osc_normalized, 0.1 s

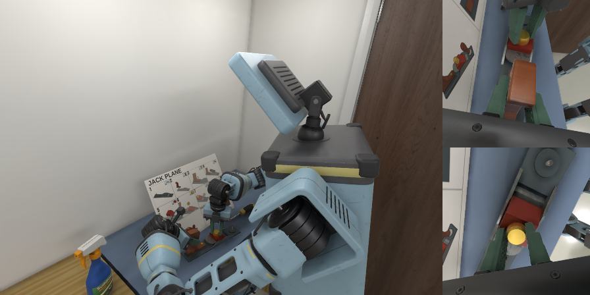R 326 -87 51, 0 0 -100, -98 -19 0, 26. L 378 18 68, -35 -69 -64, -89 45 0, 22. Base. Camera 20 701 760, 34 -87 -36, -92 -38 6

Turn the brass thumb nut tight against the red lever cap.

[-0.004, -0.002, 0.000, -0.001, 0.006, 0.021, 0.39, 0.000, 0.000, 0.000, 0.000, 0.000, 0.000, 0.71, 0.000, 0.000, 0.000]
